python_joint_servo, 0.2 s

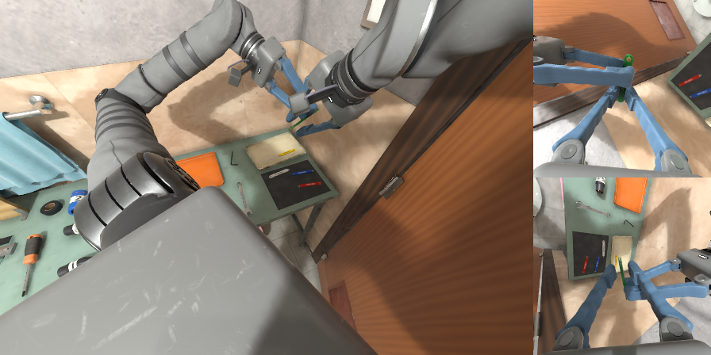R joints 157 -12 -125 102 -1 24 -139, 368 264 391, 14 59 -80, -4 81 59, 24. L joints 18 81 6 119 157 -87 57, 409 274 401, 21 -81 -55, 15 59 -80, 12. Camera 71 55 638, 42 45 -79, 73 -68 0
right.servo_j([2.733, -0.204, -2.173, 1.784, -0.012, 0.417, -2.424])
right.gripper.move(0.024)
left.servo_j([0.320, 1.411, 0.111, 2.082, 2.744, -1.511, 1.002])
left.gripper.move(0.012)

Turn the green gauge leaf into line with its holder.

right.gripper.move(0.000)
left.gripper.move(0.008)
